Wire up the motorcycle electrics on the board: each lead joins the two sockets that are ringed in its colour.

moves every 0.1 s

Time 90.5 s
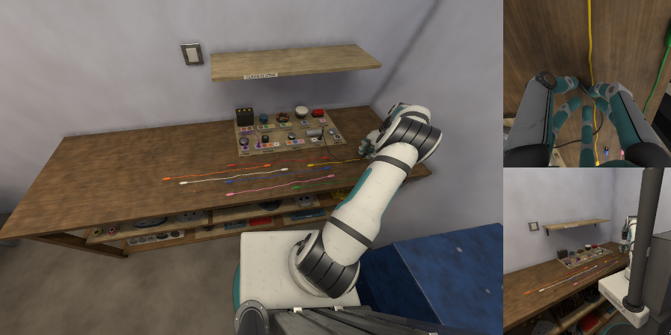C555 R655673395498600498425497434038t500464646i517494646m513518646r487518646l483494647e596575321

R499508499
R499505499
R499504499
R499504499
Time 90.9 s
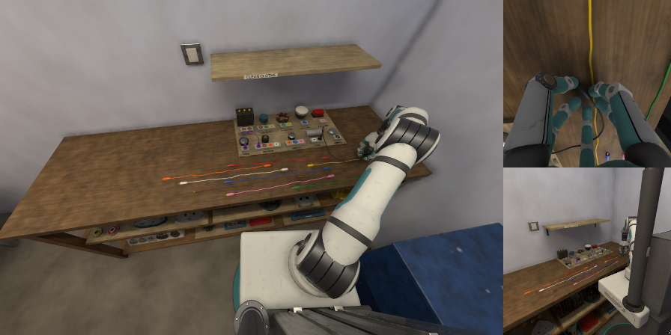C555 R655676395498600498425497434038t500464646i517494646m513518646r487518646l483494647e596577321

R499503499
hold
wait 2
Rt500501501
Ri497501500m498497500r502497500l503501500
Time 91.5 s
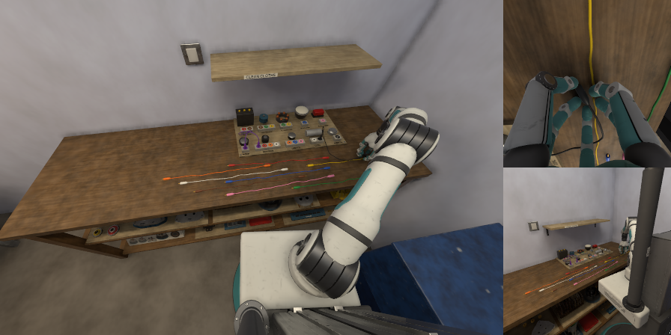C555 R655677395498600498424497434037t500464647i517494646m513518646r487518646l483494647e596577321

hold
Ri497501500m498497500r502497500l503501500
R499500499t500500499i497501500m498497500r502497500l503501500
Rt500499498i497501500m498497500r502497500l503501500
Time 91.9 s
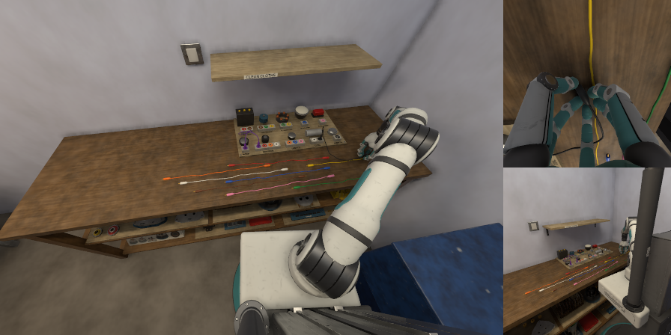C555 R655677395498600498424497434032t500464647i514495647m511514647r489515646l486495647e596577321

Ri497501500m498497500r502497500l503501500
Rt500499498i497501500r502497500l503501500
Rt500499500i497501500m499498500l503502500
Rt500500501i497502500
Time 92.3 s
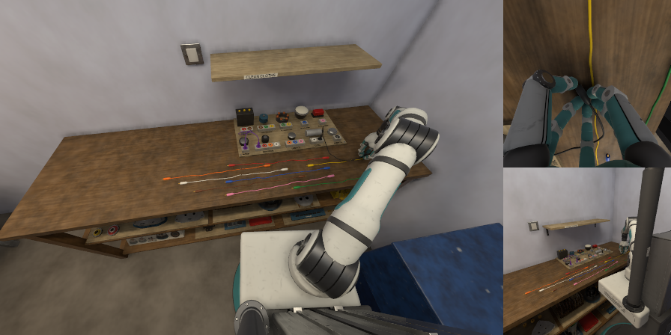C555 R655677395498600498424497434028t500463645i513496648m509512647r491512647l488496648e596577321

Rt500500502l503502500
hold
Ri497502500l504500499
Rl506500498
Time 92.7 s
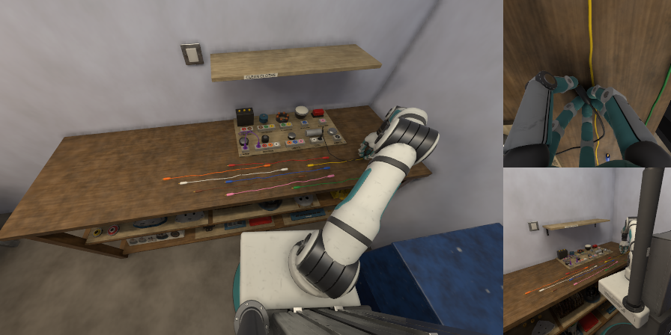C555 R655677395498600498425497434028t500463647i513496648m509511647r491512647l488497649e596577322

R499499499l508500496
R499497499
R499493499
R499489499i494501497l504501498
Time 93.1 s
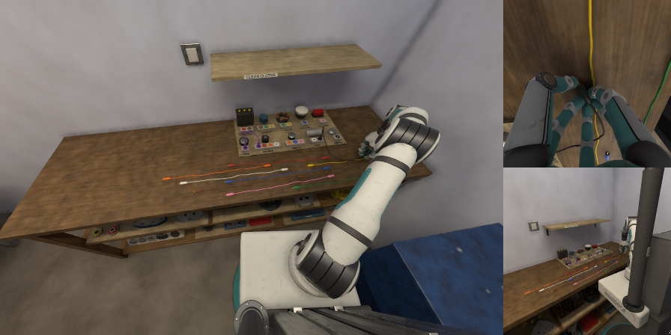C555 R655676395498600498425497434028t500463647i514497650m509511647r491512647l490496648e596577321

R499486499i492500496m499500500l506503497
R499485499l507504496
R500487499
hold
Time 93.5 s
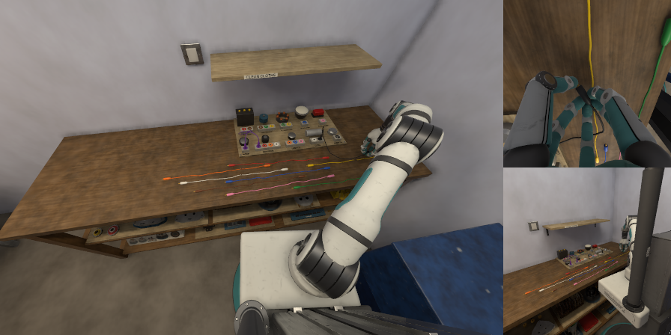C555 R655670395498600498424497435028t500463647i512497649m508512647r491512647l489498648e596574320

Rl508501496
hold
hold
Rt500504502l506500497
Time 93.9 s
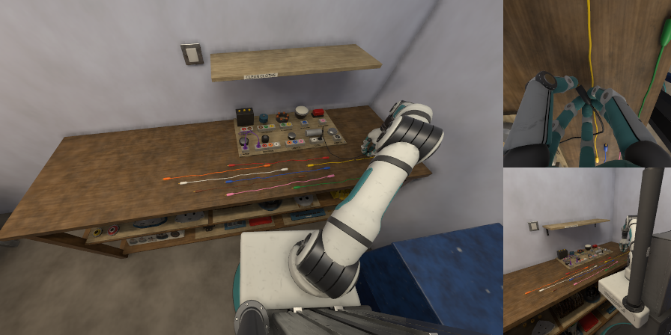C555 R655670395498600498424497435028t500463647i512497649m508512647r491512647l489497648e596574320

Rl508500496
Rt500504502l509500496
Rt500505501l509499496
Rt500504502
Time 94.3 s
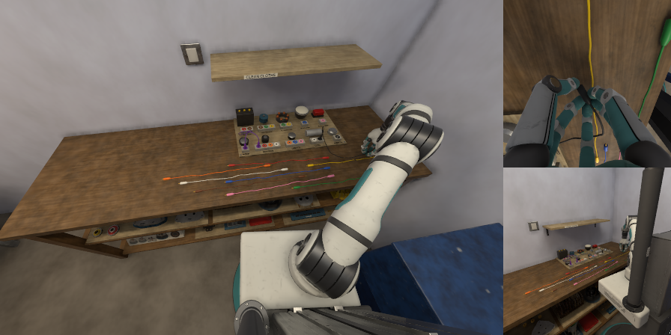C555 R655670395498600498424497434025t500467650i513497649m508512647r491512647l490497648e596574320

Rt500504502
hold
hold
hold
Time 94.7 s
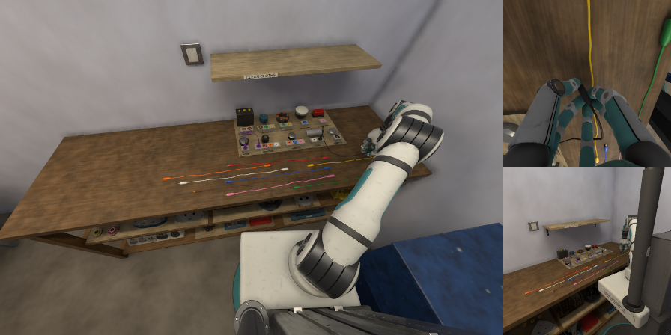C555 R655670395498600498424497434024t500468652i513497649m508512647r491512647l490497648e596574320

hold
Rt500515495l504502498
Rt500516494l505502497
Rt500516494l506502497
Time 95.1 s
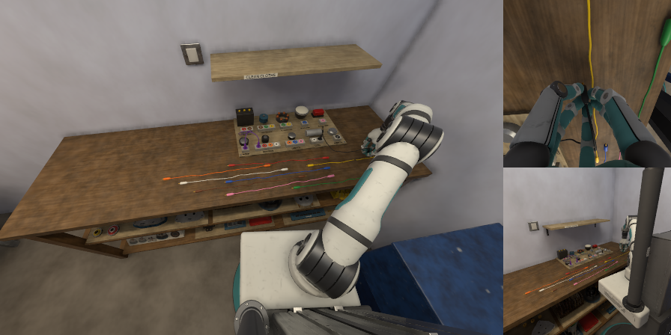C555 R655670395498600498424497434018t500478649i511498648m508512647r492512647l490497648e596574320

Rt500515492l507502496
Rt500515492l508501496
Rl508499496
hold
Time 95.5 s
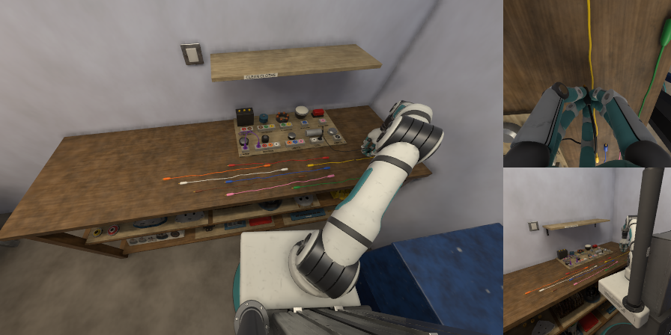C555 R655670395498600498424497434015t500484646i513501648m508513647r492513647l491499647e596574320

hold
hold
R499496499t500498501i495497498m498495499r502496500l501499500
R498493499m497494499r503495500
R499490499
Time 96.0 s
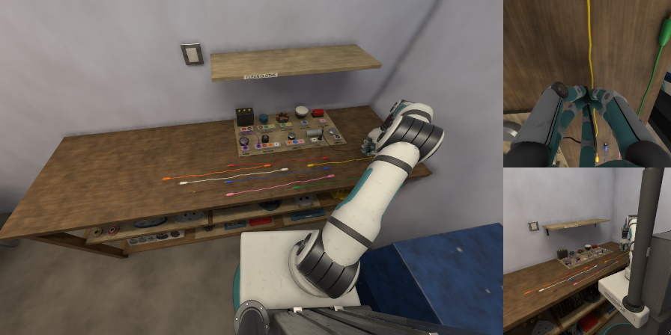C555 R655670395498600498424497435015t500483647i513500648m507512648r492512647l491498647e595574320

R499489499m497493499r504494499l502500499
R499487499m496493501r505492501
R499485499m495492500
R499484499m494491498r507491498
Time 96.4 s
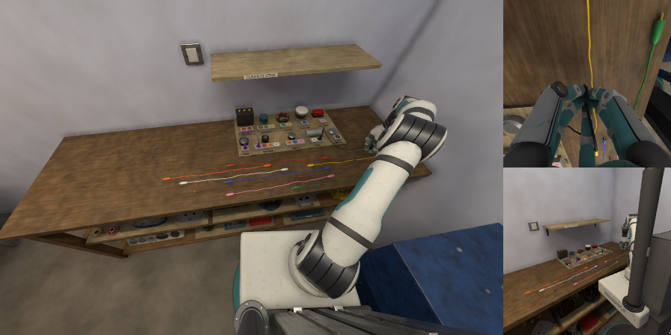C555 R655664395498600498424497434012t500480648i513498649m506509651r493509652l490496648e595572319

R499486499r507491495
R499491499t500506498i491501496m494491495r508490495l507503496
Rt500513494i481505489m487483488r514482488l517507489
Rt500519489i473508481m481476479r520474479l525510481
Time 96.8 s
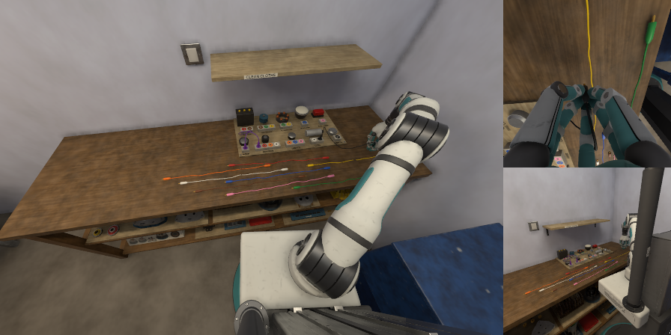C555 R654661395498600498424497434008t500481648i512497649m505506651r494506651l491495648e594571319

Rt500521488i470508478m480473477r522472477l527511479
Rt500517490i473507482m483477482r520476481l523510483
Rt500514493i477505486m485481486r517480485l520508487
hold
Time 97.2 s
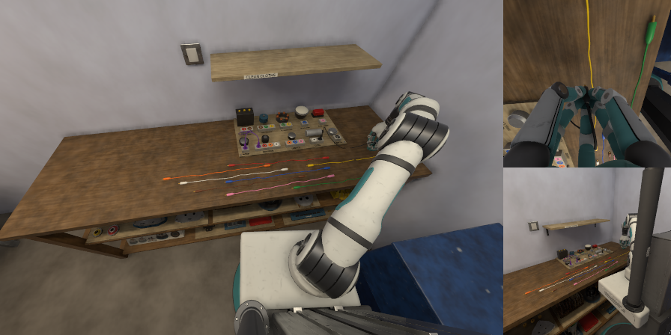C555 R654661395498600498424497434005t500483647i512498648m504505650r494505651l492496647e594571319

hold
R499503500504499496500
R499510500508499491500
R498512499511500488500t500516491i475506483m484478483r519477482l522509484
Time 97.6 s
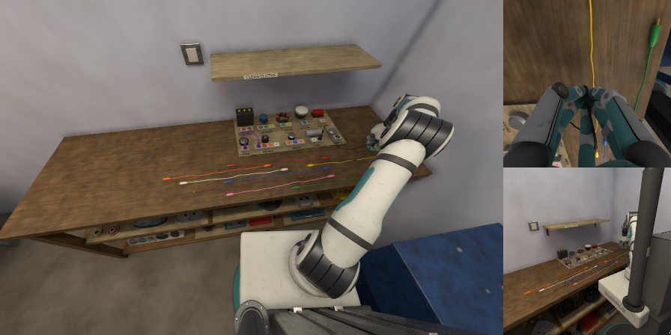C555 R655663395504600504425505434005t500482647i513498649m504505650r494505651l492495648e592567317

R497511499511500487500t500517490i472507481m482476481r520475480l524510482
R497510500511499487500t500519488i470508478m480474478r522473477l526511479
R498511500512499487500t500519489i470507479m481475479r522473478l526511480
R499512500512500487500t500517490i473507481m482477481r520476480l524510482
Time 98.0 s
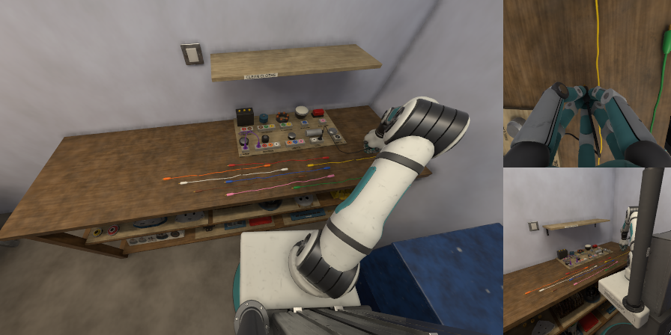C555 R655668396520596518428527436005t500483647i512498648m504505650r494505651l492496647e587558312

R499513500511500487500t500514492i477505485m485481485r517479484l520509486
R499513501508500491500r517480485
R500511501504500496500
R502509501501500498500i476506485
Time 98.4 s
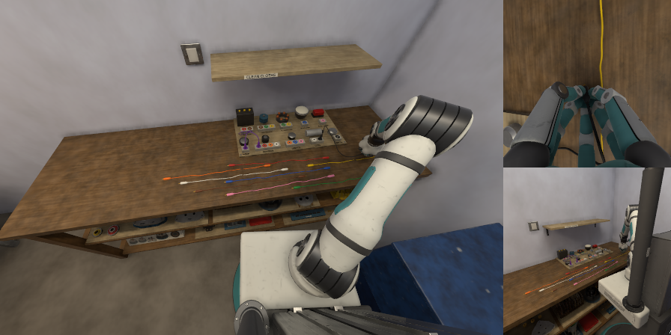C555 R655674397534589531434546441005t500482647i513498649m505504650r495504650l492495647e585556312

R502508500
R501504500
Rt500516491i474506483m483479483r518479483l521510484
Rt500518490i472507481m481477481r520476481l524511482
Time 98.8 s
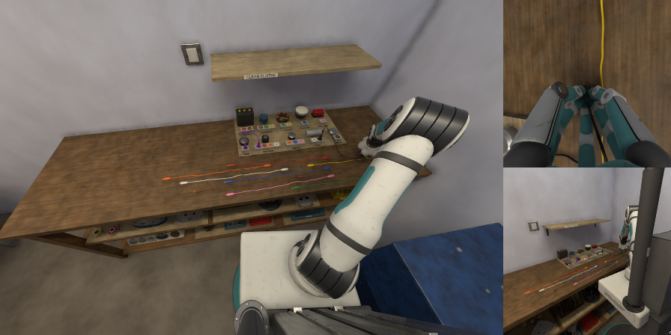C555 R656676397535588532434547441005t500482647i513498649m505504650r495504650l492495647e586558313

Rt500519489i470508478m480475478r521474478l526512480
Ri469508478m480474478
hold
Rt500513493i479505487m486483487r515482487l518508488
Rt500503499i495501498m497496498r504496498l505502498
Rt500499500i501500500m501500500r500501500l500499500
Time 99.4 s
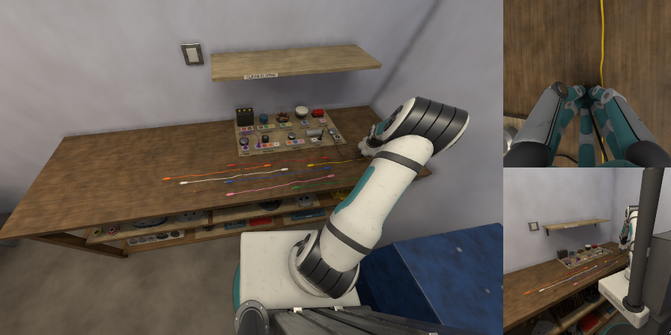C555 R656676397535588532434548441006t500482647i513498649m505505650r494505651l492495648e586558313

Rm501501498r500500499l500499500
Rt500499500i500500499m501500497r500500497l500500499
R500501499i499500499m501501497r500501497l499500499
Rt500497500i502499499m502503498r499503498l497500499
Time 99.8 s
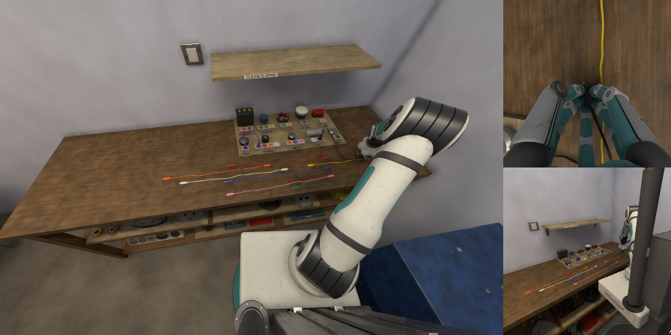C555 R656676397535588531434547441011t500480647i517497650m507507649r492507649l491493648e586558313

Rt500493499i505497498m505507498r496507498l491499499
Rt500488498i507496497m508512498r493512498l487499499
Rt500488499i509495498m509514499r491516498l485498500
Rt500492500i508496499m507512500r492514499l488498500
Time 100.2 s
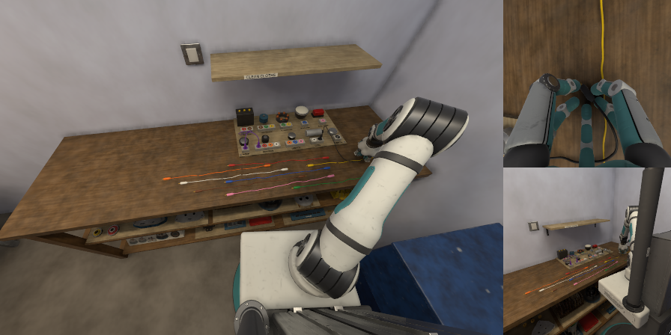C555 R656676397535588531434547441034t500468646i523493647m513516646r487517645l478492647e586558313

Rt500498501m506510501r493512500
Rt500502500m505509501r495509501
Rt500503500m504508501r496508502
Rt500503500m504508502
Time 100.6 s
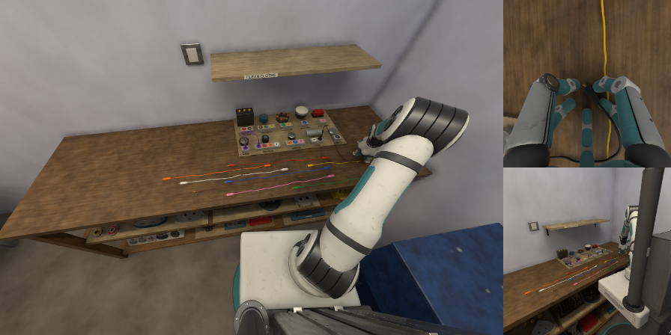C555 R656676397535588532434547441042t500468646i527491646m517522645r483523645l473491647e586558313

Rt500503500r497506503
R499498498499500501500r497506503
R500490498496500504500t500502500m503507503
R501483498493500508500r498505503
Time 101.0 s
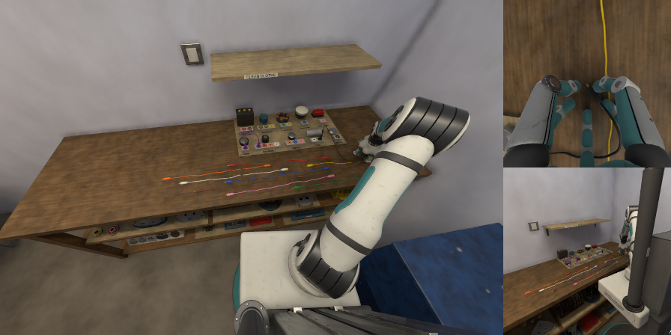C555 R656673397532591528432542439048t500471646i527491647m519528647r481528647l473491647e586558312

R501481499491500512500m499499501r501499501
R501484499489501514500m498496499r502496499
R502486499487501515500m497495499r503495499
R502486498487500515500m498496499
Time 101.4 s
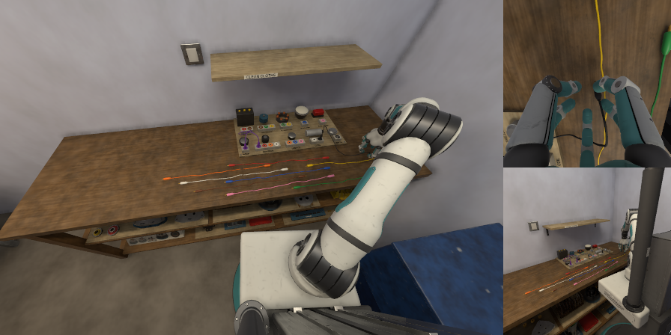C555 R656667396512599511426516435043t500472647i527491647m518525647r483525647l473491647e590563315

R501486497488500514500
R501486497489501512500
R500491497493501507500
R499497498498500503500
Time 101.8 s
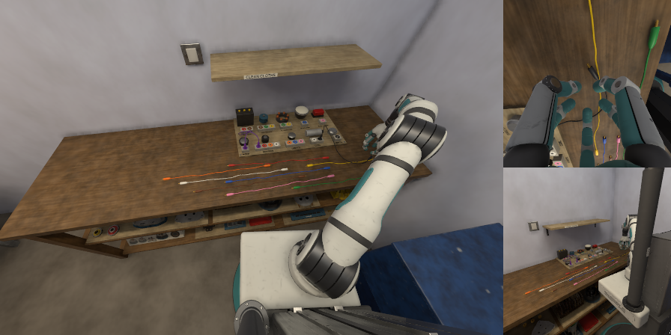C555 R656663395498600498424497435041t500472647i527491647m517523647r483523647l473491647e595573319

hold
hold
Rt500492500i495501500m497496500r503495500l505502500
hold
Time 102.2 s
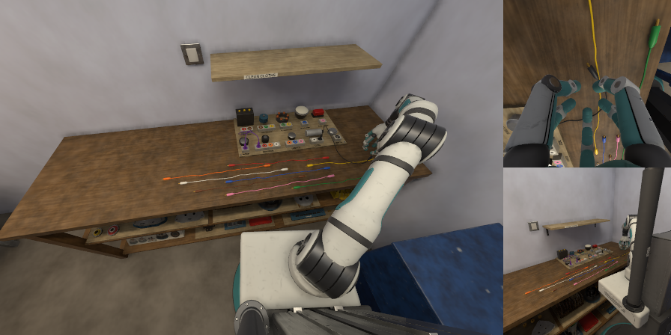C555 R656663395498600498425497434041t500468647i526492647m516522647r484522647l474491647e596573319

Rt500493500m497495500
Ri497501500l503501500
Ri498501500
hold
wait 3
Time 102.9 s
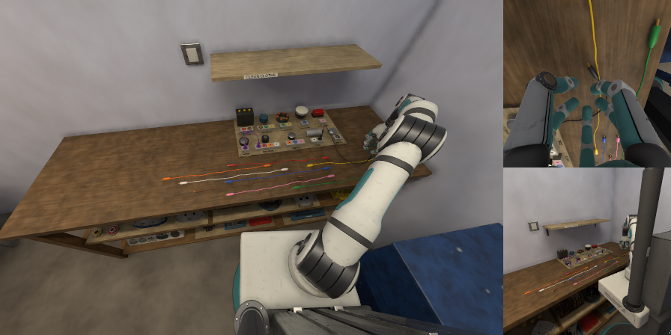C555 R656663395498600499425497434038t500464647i521493647m513518647r486519647l478493647e596573319

R502504495
R505509491500501500500
R507513488500502500500
R507514488500502499500
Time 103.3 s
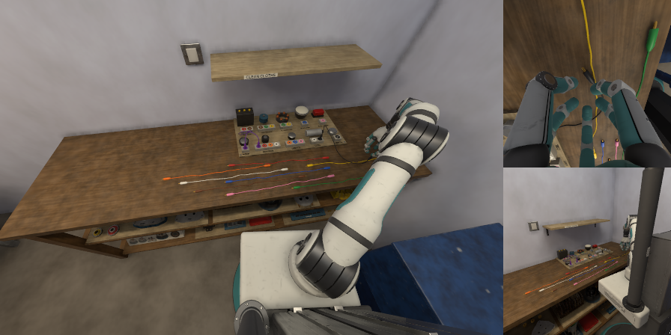C555 R658667392498600498424497435038t500464647i521493647m513518647r486519647l478493647e597574319

R505515491500502499500
R502514494
R500513497
R500510499
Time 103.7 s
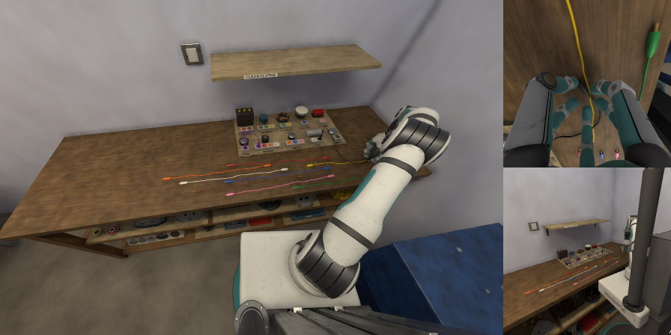C555 R660673390498600498423498437038t500464647i521493647m513518647r486519647l478493647e598575318

R499508499
R499505499
R499503499
R499503499
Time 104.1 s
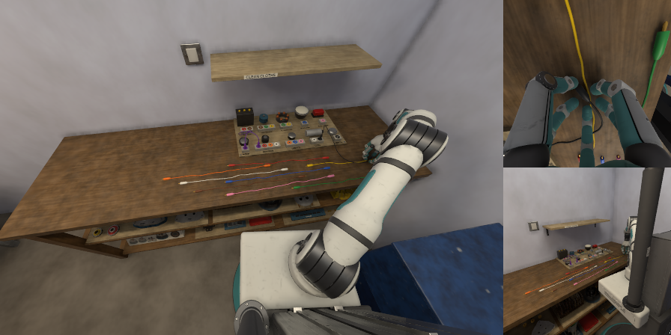C555 R660676390498600498423498437039t500463647i521493647m513518647r486519647l478493647e599576319

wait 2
Rt500501500
hold
Ri497501500m498497500r502497500l503501500
hold
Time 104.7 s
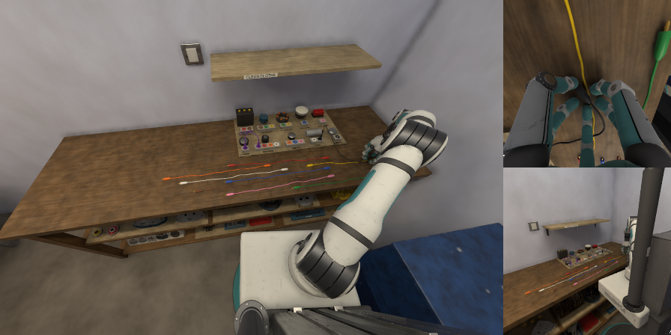C555 R660677390498600499423498437037t500464646i520493647m513517647r487518647l479493647e599576319

Ri497501500m498497500r502497500l503501500
Ri497501500m497497500r502497500l503501500
Ri497501500r502497500l503501500
Ri497501500m497497500r502497500l503501500
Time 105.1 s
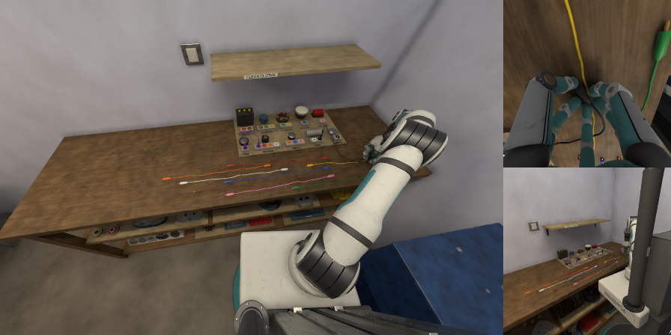C555 R660677390498600499423498437031t500464646i517494647m510514647r489514647l483494647e599576319

Ri497501500r503497500l503501500
Ri497501500l503501500
Ri497501500l503501500
Ri497501500l503501500
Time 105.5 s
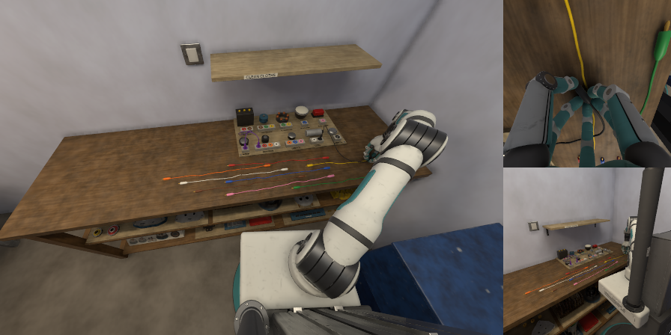C555 R660677390498600499423498437028t500464646i514495647m509512647r492512647l486495647e599576319

Rt500501500i497501500l503501500
Rt500501499i496501500l503501500
Rl503501500
Rl503501500
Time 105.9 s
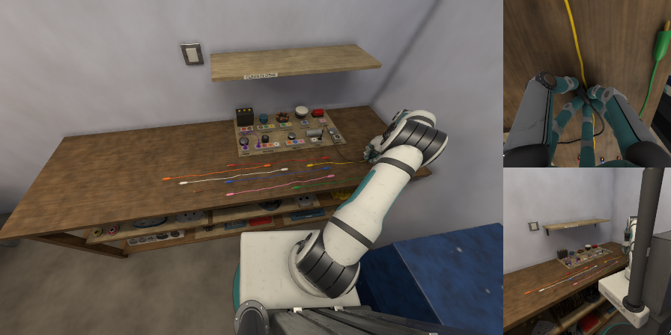C555 R660677390498600499423498437027t500465646i513496648m508512647r492512647l487496648e599576319

R499496499i496501499
R499493499i496501500l504501500
R499490500
R499487500t500499501i495501498l506501498
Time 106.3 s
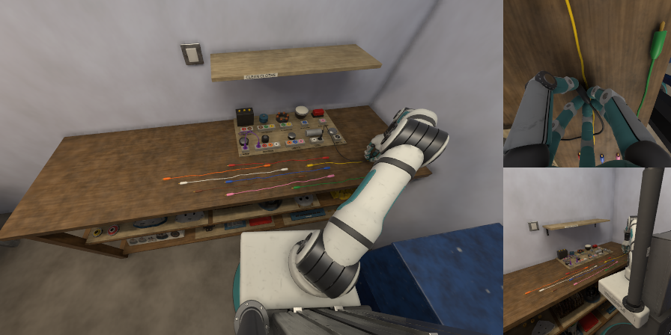C555 R660674390498600498423498437027t500465645i512497649m508512647r492512647l488496650e598575319

R499485499
R500486499
R500491499
hold
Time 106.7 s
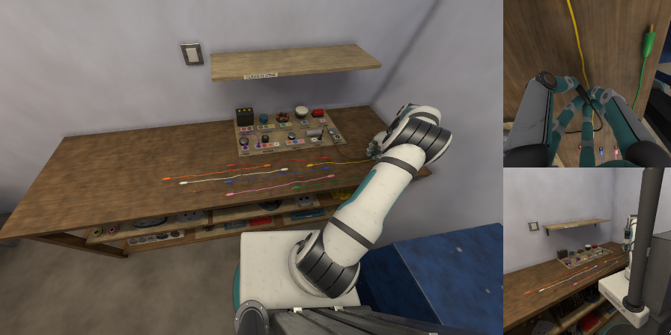C555 R660670390498600498423498437028t500464646i512497649m508512647r492512647l488497649e598574318

hold
hold
Rt500504502i493501496
Ri491501495
Rt500504502i491500496l506500497
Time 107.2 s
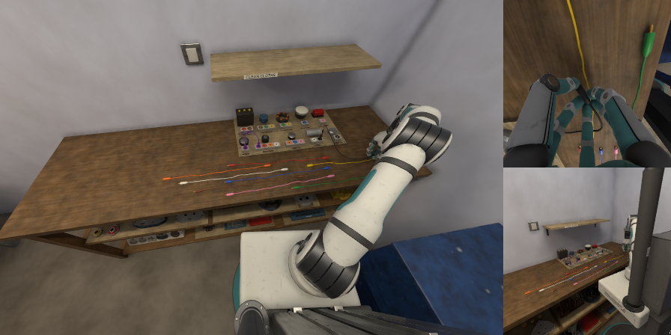C555 R660670390498600498423498437026t500466648i511497648m508512647r492512647l488497649e598574318

Rt500504502i491500496l508500497
Rt500504502i491499496l509500496
Rl509499496
hold
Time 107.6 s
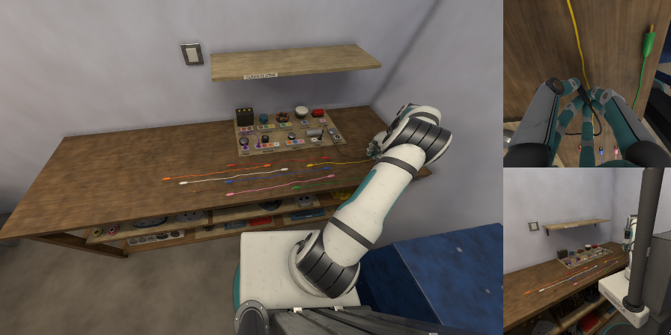C555 R660670390498600498423498437025t500468651i511497648m508512647r492512647l488497649e598574318

hold
hold
Rt500515495i493501497l504500498
Rt500516494i492501495l505500497
Rt500516494i492501496l506499497
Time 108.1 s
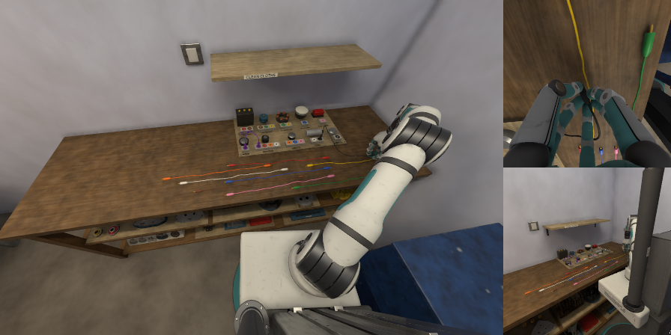C555 R660670390498600498423498437018t500478648i511497648m508512647r492512647l487497650e598574318

Rt500515492i491500495l509500496
Rt500513493
Ri491498495
hold
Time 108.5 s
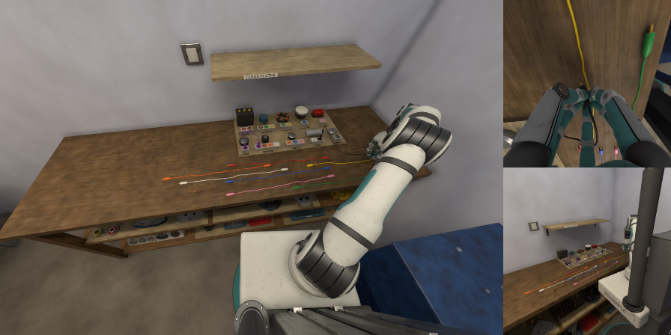C555 R660670390498600498423498437011t500488643i510498647m508512647r492513648l487498649e598574318

hold
hold
R499496499t500493504i498499500m498496500r501498499l506500497
R498493499m497495499
